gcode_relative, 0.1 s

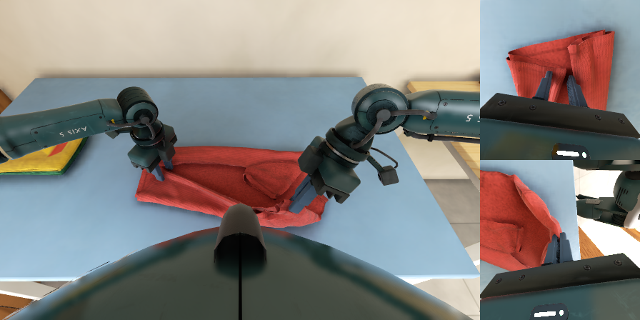R 301 -105 901, -27 42 -87, -95 3 31, 3. L 449 200 798, 0 2 -100, 92 -38 -1, 30. Base. Head 0 52. Camera 104 0 1286, 62 0 -79, 0 -100 0

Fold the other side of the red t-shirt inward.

T1 G91 G1 X0.0 Y0.0 Z0.0 A0.0 B0.0 C0.0 S0.0
T2 G91 G1 X-0.5 Y0.4 Z0.0 A0.0 B0.0 C0.0 S24.1
